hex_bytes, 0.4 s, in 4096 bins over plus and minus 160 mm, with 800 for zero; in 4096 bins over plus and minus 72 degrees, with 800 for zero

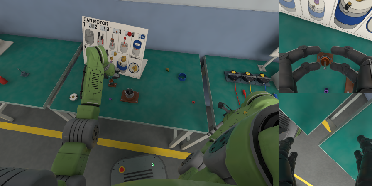R 409 640 198, -1 100 2, 75 -1 66, 126, tips 18 -74 147, 18 74 147, -18 74 147, -18 -74 147. L -174 613 505, 2 93 36, 100 0 -6, 18, tips 19 17 130, 18 -18 130, -18 -17 131, -18 18 131. Base. Camera 683, 0 85 53, 100 0 0

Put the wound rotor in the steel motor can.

800800800800800800000800800800800800800800800800800800800800800800800800800F038007D68048008518018008538018007AD800800800800
